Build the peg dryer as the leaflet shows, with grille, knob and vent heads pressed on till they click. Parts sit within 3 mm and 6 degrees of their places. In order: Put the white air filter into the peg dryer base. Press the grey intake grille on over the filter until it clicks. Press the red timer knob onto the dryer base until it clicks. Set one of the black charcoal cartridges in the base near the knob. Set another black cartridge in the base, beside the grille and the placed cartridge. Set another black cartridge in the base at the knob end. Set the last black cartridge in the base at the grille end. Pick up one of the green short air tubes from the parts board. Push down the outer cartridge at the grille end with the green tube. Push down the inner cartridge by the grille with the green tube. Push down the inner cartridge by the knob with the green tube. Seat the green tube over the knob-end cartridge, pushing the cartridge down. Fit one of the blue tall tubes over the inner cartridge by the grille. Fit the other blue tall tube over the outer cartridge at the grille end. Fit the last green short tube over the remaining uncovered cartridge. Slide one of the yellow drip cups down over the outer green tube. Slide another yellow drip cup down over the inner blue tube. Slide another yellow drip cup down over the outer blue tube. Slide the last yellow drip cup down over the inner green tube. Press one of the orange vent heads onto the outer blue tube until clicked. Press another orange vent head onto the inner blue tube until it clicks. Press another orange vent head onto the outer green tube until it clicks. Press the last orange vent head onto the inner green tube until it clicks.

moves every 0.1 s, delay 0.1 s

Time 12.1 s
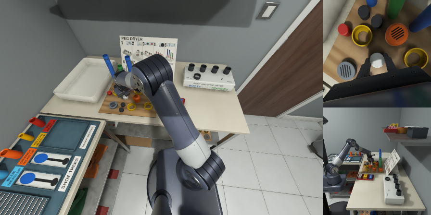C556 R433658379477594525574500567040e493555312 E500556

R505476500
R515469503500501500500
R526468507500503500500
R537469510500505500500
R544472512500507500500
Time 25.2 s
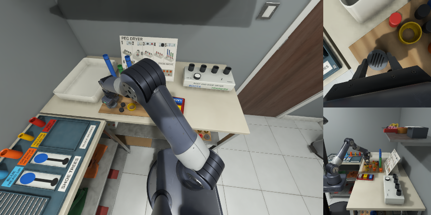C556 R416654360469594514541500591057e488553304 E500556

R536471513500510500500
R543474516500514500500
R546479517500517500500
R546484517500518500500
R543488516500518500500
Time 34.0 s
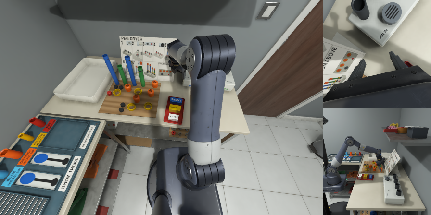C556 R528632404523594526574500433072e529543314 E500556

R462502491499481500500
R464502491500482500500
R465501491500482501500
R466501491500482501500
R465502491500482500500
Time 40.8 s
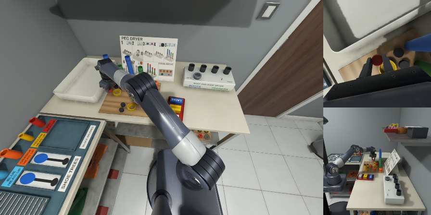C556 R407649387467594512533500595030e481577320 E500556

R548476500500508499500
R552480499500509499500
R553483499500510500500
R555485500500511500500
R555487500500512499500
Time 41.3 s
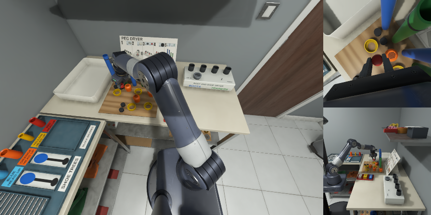C556 R436637387470594517549500587030e500552313 E500556

R555489500500513499500
R556489500500514500500
R556490500499514500500
R555491500499514500500
R556492502500515499500
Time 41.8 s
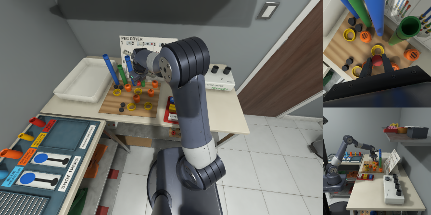C556 R466632387475594524570501572030e515540306 E500556

R556492502500516499500
R556493502500516500500
R557493503500516500500
R556494504500516499500
R556495504500516499500
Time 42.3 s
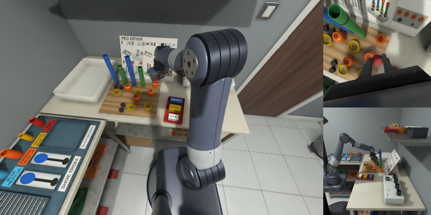C556 R496629389484594530588500547030e526535300 E500556

R557495504500517500500
R557495505500517500500
R556497506500516499500
R556498507500516499500
R556498507500516500500
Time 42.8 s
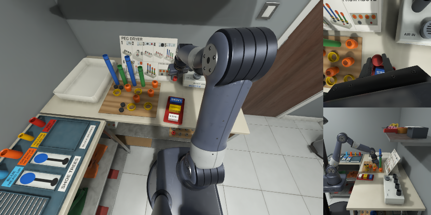C556 R527627392494594533598500518030e535533298 E500556

R556499507500516500500
R555499508500515500500
R556500508500515499500
R555501508500515499500
R555501509500514500500
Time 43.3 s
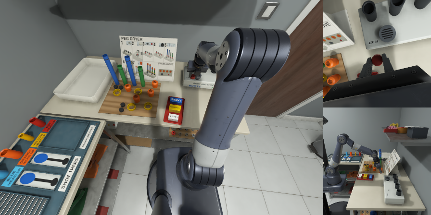C556 R554627396503594534600500491030e542535301 E500556

R555502510500513500500
R555502509500513499500
R554503509501512499500
R553503509501511500500
R552505509500510500500
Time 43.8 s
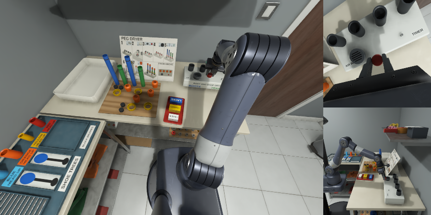C556 R585628402511594532595501468030e552540309 E500556

R550506508500508499500
R544508507500507499500
R536508506500505500500
R523509504
R514509502501501499500
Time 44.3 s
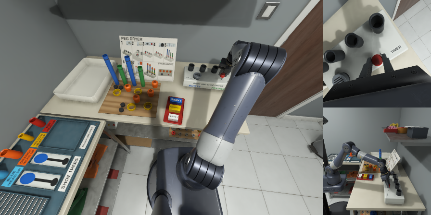C556 R609633406514594530590501456030e565551318 E500556

R506506500
hold
hold
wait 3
R499499499
R498499499
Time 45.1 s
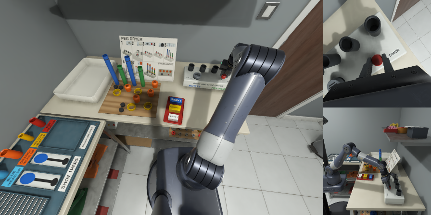C556 R610635407515594530589500455030e566551318 E500556

hold
hold
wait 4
R500503499
R501507499
R501507500
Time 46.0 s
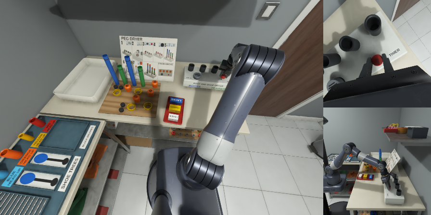C556 R610636407515594530589500455030e566551318 E500556

R500506499
R499505499
R499506499
R500507499
R500507499
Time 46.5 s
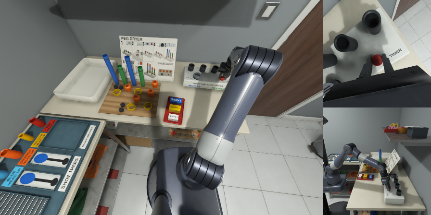C556 R610640407515594530589500455030e566552319 E500556

R500507499
R500511499
R500514499
R500517499
R500520499
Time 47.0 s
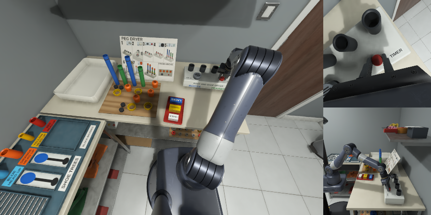C556 R610641408516593532589500455030e567553320 E500556

R500523499
hold
hold
hold
R500516498
R500510499
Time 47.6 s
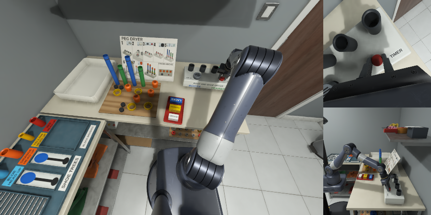C556 R610641408516593533589500455030e567553320 E500556

R500504499
R500498499
R500497499
hold
hold
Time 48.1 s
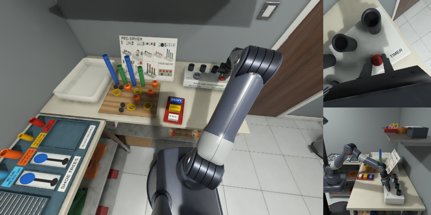C556 R610641407515594531589500455030e566553319 E500556

R500497499500500500515
hold
hold
R500499498
hold
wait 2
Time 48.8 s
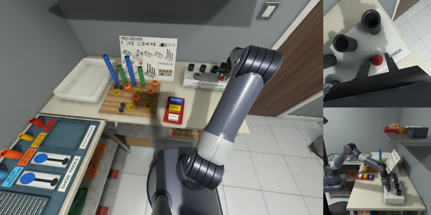C556 R610640407515594531589500455045e566553319 E500556

hold
R498491498
R494483496
R483482493500499500500
R472487490
R460490488500497500500
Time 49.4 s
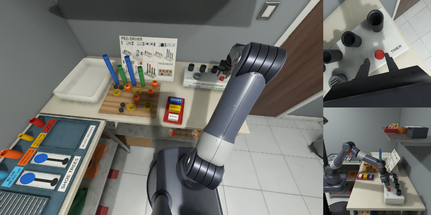C556 R605634405515594531590500456045e564549317 E500556

R453493486500495500500
R449496484500494500500
R449498484500493500500
R449498485500492501500
R450499486500492501500
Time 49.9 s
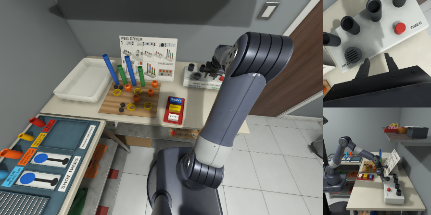C556 R579632397512594532594500465045e552539308 E500556

R449500486500491500500
R448500485499490500500
R449501485500490501500
R449502485500490501500
R448501485500490500500
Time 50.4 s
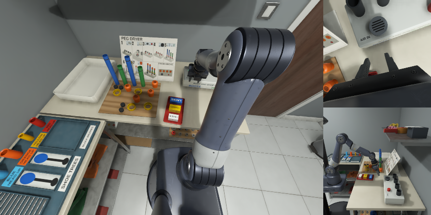C556 R551632390506594534598500482045e542534299 E500556

R448501485500490500500
R449502485500489501500
R449502486500489501500
R448503485500489501500
R449503485500489500500
